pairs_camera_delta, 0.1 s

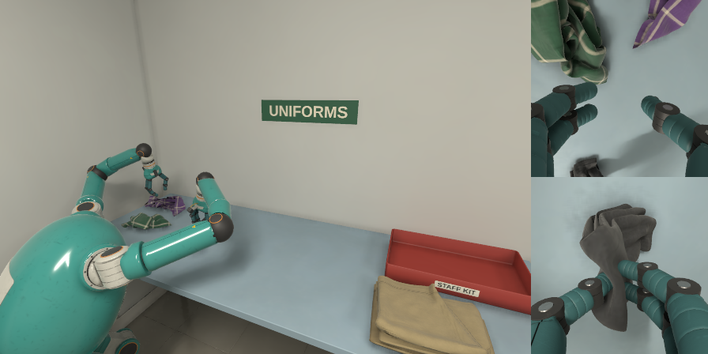R -295 210 1307, -21 84 51, -85 -42 33, 2, tips 0 -13 146, 12 6 147, -12 6 147. L -552 70 1522, 14 84 52, 66 -47 58, 40, tips 0 29 146, 12 -28 147, -12 -28 147. Base. Camera 735, -3 -95 -32

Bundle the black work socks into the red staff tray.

R: position x=+20 y=+20 z=-4 rotation rx=+0.3 ry=-2.5 rz=+2.7 grip=-2 thumb thumb_x=+0 thumb_y=+16 thumb_z=-7 index index_x=+0 index_y=-13 index_z=-6 middle middle_x=+0 middle_y=-13 middle_z=-6 | L: position x=+0 y=+0 z=+0 grip=-1 thumb thumb_x=+0 thumb_y=+0 thumb_z=+0 index index_x=+0 index_y=+0 index_z=+0 middle middle_x=+0 middle_y=-1 middle_z=+0 | base forward=+0 left=+0 turn_left=+0.0
